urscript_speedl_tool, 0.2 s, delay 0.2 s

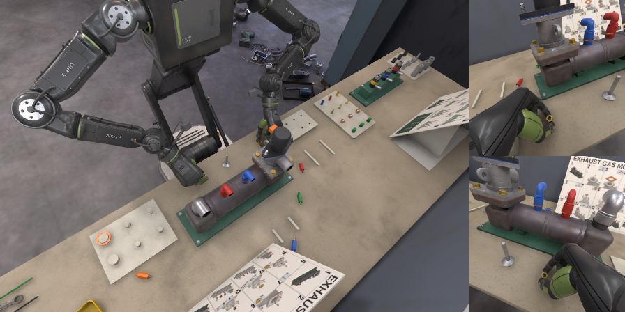R -61 807 415, 36 90 26, 59 0 -81, 2, tips 16 34 124, 16 58 125, 7 44 65, -10 42 57, -22 41 52. L 152 806 568, -35 90 -26, -58 0 81, 2, tips 15 -35 124, 16 -59 124, 7 -45 65, -10 -41 58, -22 -41 52. Base. Camera 821, 5 85 53, 100 -6 0

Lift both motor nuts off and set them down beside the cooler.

speedl(in_tool([0.000, 0.000, 0.000, 0.00, 0.00, 0.00]), a=5) # right
rq_move(255) # right
set_thumb([0.000, 0.000, 0.000]) # right
set_index([0.000, 0.000, 0.000]) # right
set_middle([0.000, 0.000, 0.000]) # right
set_ring([0.000, 0.000, 0.000]) # right
set_little([0.000, 0.000, 0.000]) # right
speedl(in_tool([0.000, 0.000, 0.000, 0.00, 0.00, 0.00]), a=5) # left
rq_move(255) # left
set_thumb([0.000, 0.000, 0.000]) # left
set_index([0.000, 0.000, 0.000]) # left
set_middle([0.000, 0.000, 0.000]) # left
set_ring([0.000, 0.000, 0.000]) # left
set_little([0.000, 0.000, 0.000]) # left
set_base([0.000, 0.000, 0.00])
